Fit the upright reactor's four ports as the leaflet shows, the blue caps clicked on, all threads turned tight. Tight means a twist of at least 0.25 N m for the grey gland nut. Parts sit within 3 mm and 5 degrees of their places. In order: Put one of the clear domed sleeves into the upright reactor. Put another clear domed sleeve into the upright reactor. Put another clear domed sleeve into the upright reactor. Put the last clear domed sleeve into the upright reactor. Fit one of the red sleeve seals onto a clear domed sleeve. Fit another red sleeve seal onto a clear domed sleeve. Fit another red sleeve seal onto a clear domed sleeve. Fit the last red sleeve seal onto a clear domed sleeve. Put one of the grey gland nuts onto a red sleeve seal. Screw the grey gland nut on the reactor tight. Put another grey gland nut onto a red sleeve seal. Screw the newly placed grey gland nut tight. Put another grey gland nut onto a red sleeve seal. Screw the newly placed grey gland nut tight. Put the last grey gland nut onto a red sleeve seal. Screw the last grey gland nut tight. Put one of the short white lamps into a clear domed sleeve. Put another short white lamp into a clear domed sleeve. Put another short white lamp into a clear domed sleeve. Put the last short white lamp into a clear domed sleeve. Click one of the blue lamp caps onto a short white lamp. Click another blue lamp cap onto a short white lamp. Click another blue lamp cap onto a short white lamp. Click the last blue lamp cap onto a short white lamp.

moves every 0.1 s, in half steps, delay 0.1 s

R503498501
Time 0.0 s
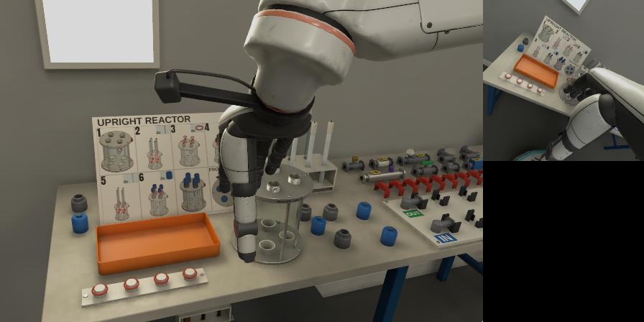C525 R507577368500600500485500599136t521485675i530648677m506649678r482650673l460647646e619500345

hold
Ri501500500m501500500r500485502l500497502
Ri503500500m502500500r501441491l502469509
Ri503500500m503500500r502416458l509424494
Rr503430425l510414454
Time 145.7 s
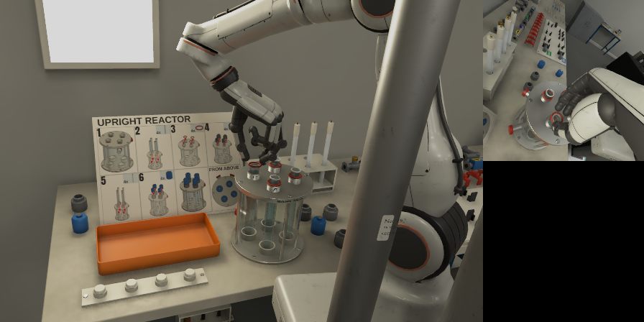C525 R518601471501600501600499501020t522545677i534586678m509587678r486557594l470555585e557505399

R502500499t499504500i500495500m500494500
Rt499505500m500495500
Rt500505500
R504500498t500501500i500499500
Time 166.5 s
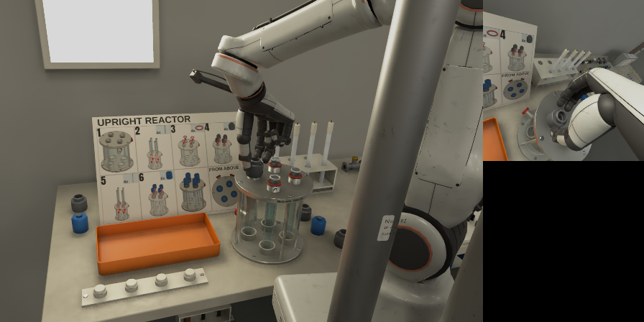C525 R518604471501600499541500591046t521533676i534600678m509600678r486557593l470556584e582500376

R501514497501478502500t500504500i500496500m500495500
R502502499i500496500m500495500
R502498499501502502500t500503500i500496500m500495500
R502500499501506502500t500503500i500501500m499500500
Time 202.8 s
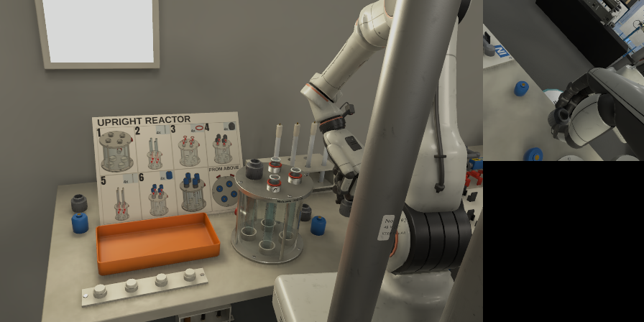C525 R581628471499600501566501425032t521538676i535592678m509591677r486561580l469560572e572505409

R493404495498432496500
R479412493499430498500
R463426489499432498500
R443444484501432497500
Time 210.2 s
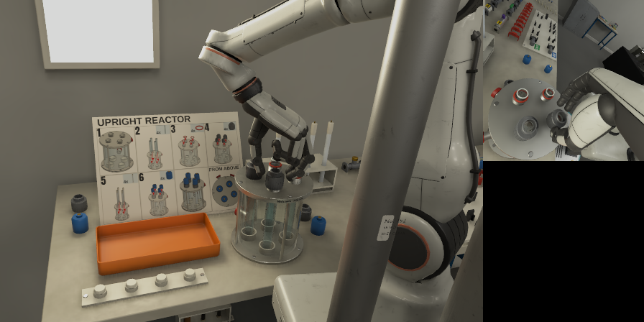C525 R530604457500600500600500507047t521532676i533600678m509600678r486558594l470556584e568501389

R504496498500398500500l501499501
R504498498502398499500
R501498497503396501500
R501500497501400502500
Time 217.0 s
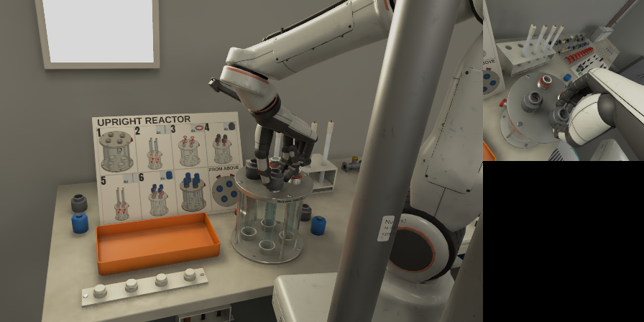C525 R530607457499600501583500556032t520540676i534594678m509593677r486557589l470557580e584500375

R502500504497610499500r500501496l500501497
R502500504497608499500m499486495r499501496l500501497
R504500504498608501500
R504502504498610501500t506531490r499501496l500501497
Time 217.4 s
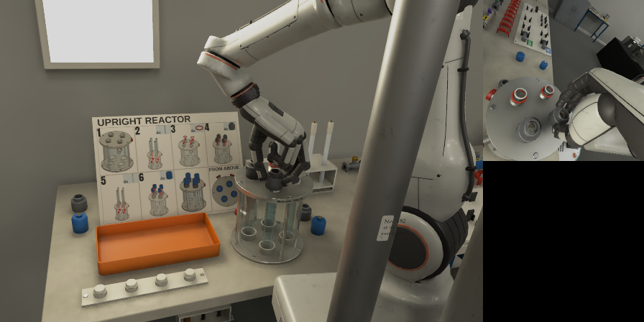C525 R529607457500600501594500466032t520540676i534594678m508593677r486557584l470558575e563503395

R505502502498610501500
R505502502498608501500
R505502502498608501500i498486496r500502498l500501499
R507502501499608503500
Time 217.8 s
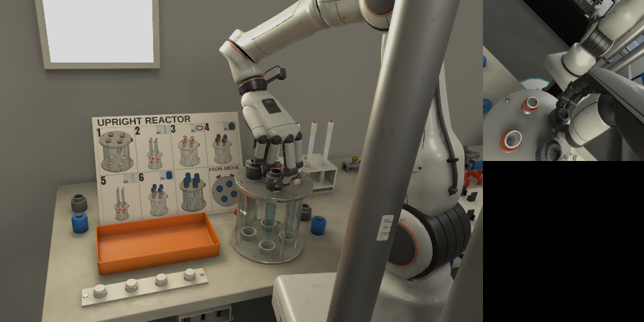C525 R529607458501600500538500408032t520540676i534594678m508593677r486558581l469559573e562505405

R507500501501602502500
R507500501501562502500r500502499
hold
hold
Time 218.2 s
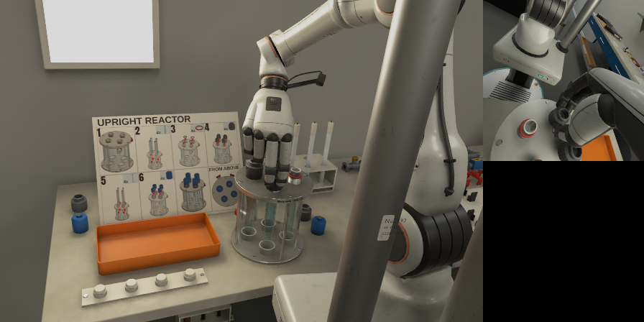C525 R529607458501600500490500400032t520541676i534594678m508593677r486561579l469560572e567505405

R504500500501500502500
hold
Rt505523493i498489497m500490496
Rt502508498i499496499m500496499
R504500500501502502500t500499500i500501500m500501500
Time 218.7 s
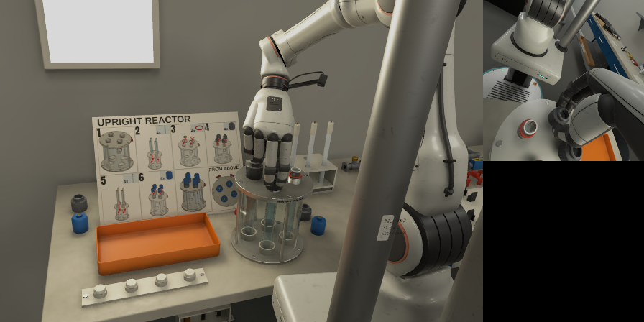C525 R529607458500600500490500401032t520540676i534594678m508593678r486561579l469560572e567504405

R504500500501504502500t500499500i500501500m500501500
R504502500500504500500t500499500i500502500m500502500
Rt500498500i500502500m500502500
R504498498t501494500i500505500m500504500r500499502l500499502
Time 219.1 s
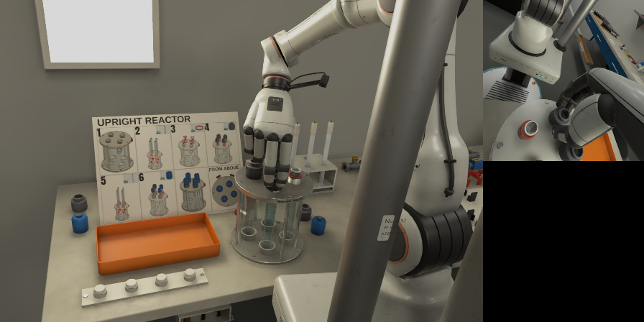C525 R530607458500600500487500401038t519538676i534597678m508596678r486561579l469560572e567504405

R503486496501486502500m500505500l500500504
R503476496501466502500i500502500m501503500r500497509l500498505
R501482497502436499500t501499500i500499500r500498506l501497508
R499494498501412497500l501498505
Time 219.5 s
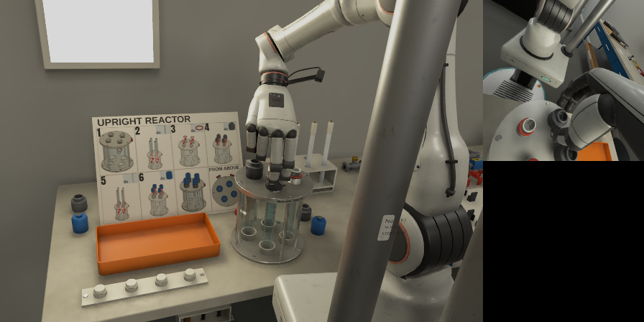C525 R530604458499600501515501401047t520533676i534601678m509601678r486558587l469557578e566504404

R499500498499400498500r500500503
R500500500499396498500l501500502
R500498500501398497500r500500503
R499498498501398497500r500500503l500500502
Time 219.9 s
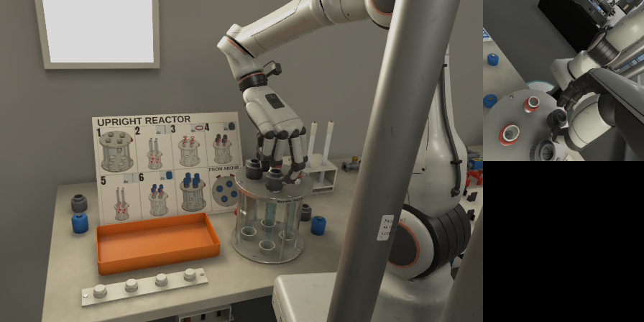C525 R530604458499600500573501432046t521532676i534600678m509601678r486558589l469557582e562504401

R501498497501396497500r500500503l500499502
R501498497501398497500r500500503
R501496497502396499500r500499502l501499501
R502496499500398500500
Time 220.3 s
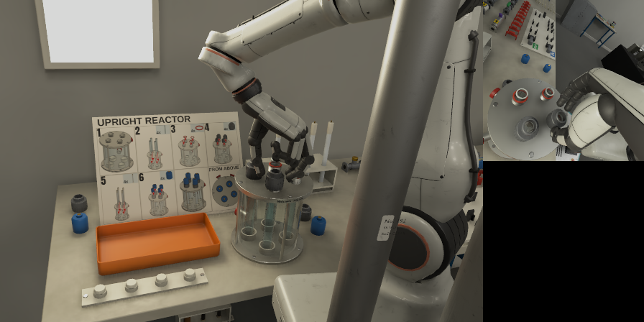C525 R530604457500600500600500504046t521532676i534600678m509601678r486558593l469556584e567501390

R504498498500398500500
R502498499502398499500
R503498496503398501500
R503500496501402502500
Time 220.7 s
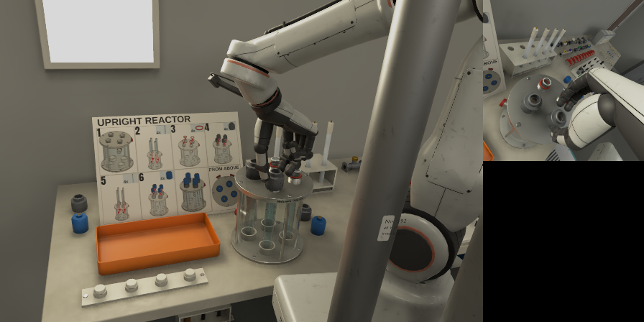C525 R530604457501600499560500580046t521533676i534600678m509601678r486557594l470555585e590502371

R504510498501424502500
R502518499504452503500t500502500i500498500m500497500
R500514500504478503500t500505500i500496500m500495500
R500504500501496502500m500495500
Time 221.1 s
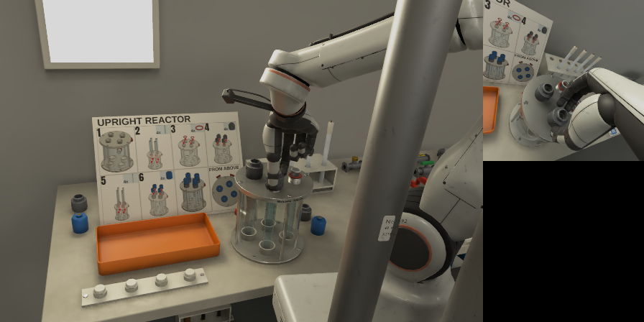C525 R530607457500600499524501597044t521534676i534599678m509599678r486557594l470555585e599505362

R500500500501504502500t500504500i500496500m500495500
R502500499500506500500t500503500i500496500m500495500
R502500499500510500500t500499500i500501500m500499500
R500500500500520500500t501510498i499496499m500495498r500501498l500500498
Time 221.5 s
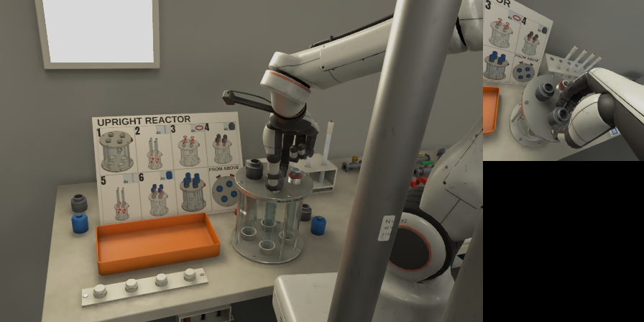C525 R530607457500600500527500596036t521537677i534595678m509594678r486557594l470555585e599505362

R500500500500556500500t502522494i498490497m499490496r500500496l501500496
R501500502500592500500t503530491i498485496m499486494r500500496
R499500503499606498500r500500496l501501496
R499500503497606499500t503530491i498485496m500486495r499500496l501501496
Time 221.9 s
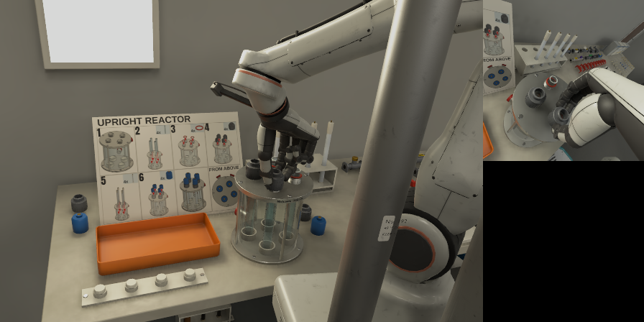C525 R530607457499600501577500563033t520539676i534594678m509593677r486557589l470556580e584500376

R500500504497608499500r499500496
R502500504497610499500r500501496l500501497
R502502504497608499500t505530491r500501496l500501497
R502502504498608501500
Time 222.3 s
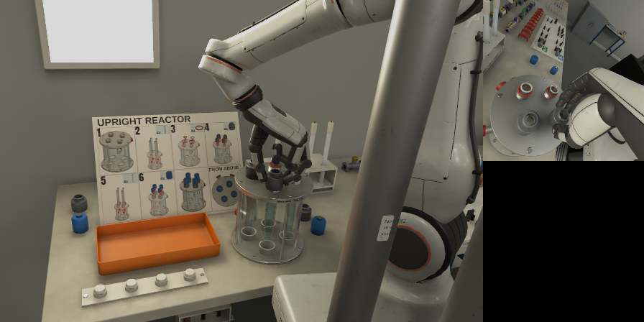C525 R529607457500600501600500496033t520539676i534594678m509593678r486557585l470557576e569501388

R504502503498608501500r499501497l500501497
R504502503498608501500
R504502503498610501500r500502498l500501498
R506502504499608503500
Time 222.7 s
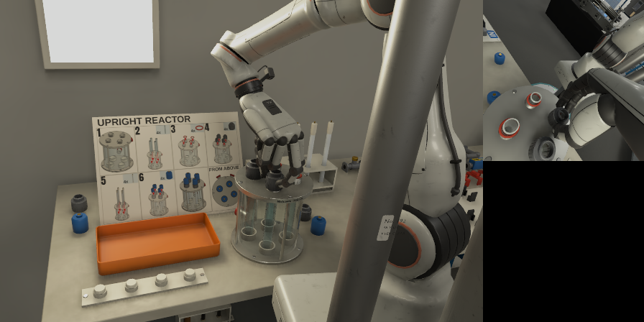C525 R529607457501600500564500423033t520540676i534594678m509593678r486558581l469558573e561504401

R506502504499608503500r500502498l500501499
R505502502501602502500
R505500502501564502500
hold
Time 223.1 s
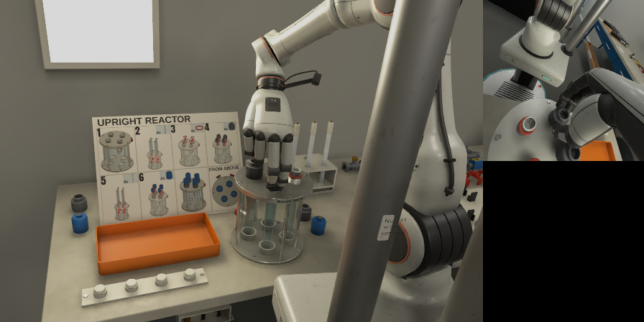C525 R529607458501600500494500400033t520540676i534594678m509593678r486560580l469559572e566505405

hold
hold
R504502500501500502500t503515496i499493498m499493497
R504502500501502502500t499500500i500499500m500499500
R505500502501504502500t500499500i500501500m500501500
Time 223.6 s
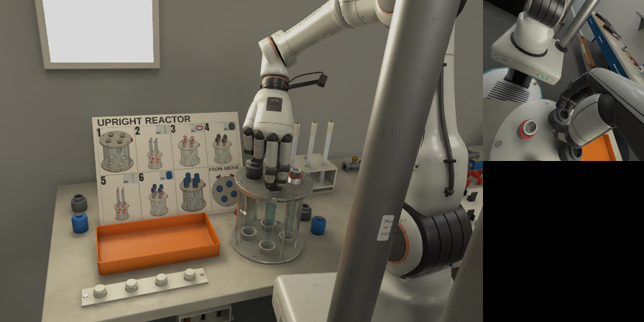C525 R529607458500600500490500401033t520539676i534594678m509593678r486560579l469559572e567504405

Rt500499500i500502500m500501500
R504502500500502500500t501498500i500502500m500502500
R504500500500500500500t501498500i500502500m500502500
R504488498500486500500t501495500i500504500m500505500r500500504l501498504
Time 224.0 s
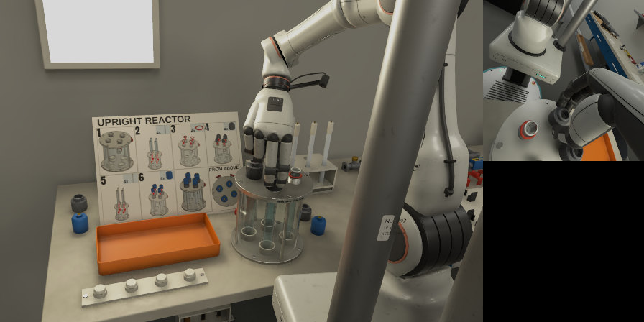C525 R530607458500600499487499401039t520537676i534597678m509596678r486560579l469559572e567504405

R501476497500466500500t501496500i500502500m500505499r500498505
R501482497502436499500m500503500r500496506l501497508
R501494497500410500500r500498508l500499505
R499498498500400500500m500499500r500500506
